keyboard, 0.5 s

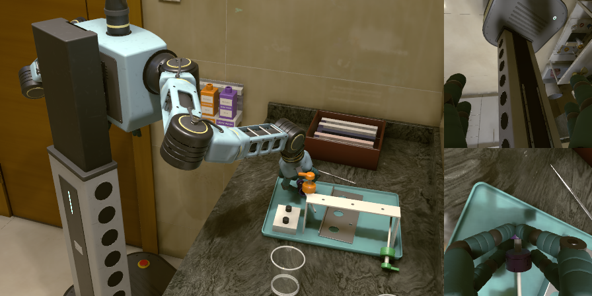R 228 781 1151, 28 88 39, 93 -35 12, 0, tips 19 -10 127, 19 5 126, -19 21 131, -19 -21 131. L -354 853 1557, -3 83 -56, 96 -12 -24, 112, tips 19 66 131, 19 -66 131, -19 -66 131, -19 66 131. Base. Camera 1644, 1 51 86, 100 -1 0

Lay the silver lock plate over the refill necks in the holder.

R> a1 f8 i1
